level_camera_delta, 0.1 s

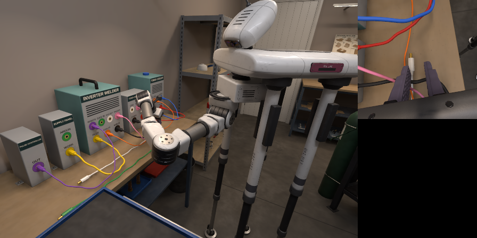R -110 460 1026, 23 82 53, 92 0 -39, 24. Base. Camera 558, 1 39 92, 100 -3 0

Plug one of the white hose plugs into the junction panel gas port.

R492520522500512500500 B500500500
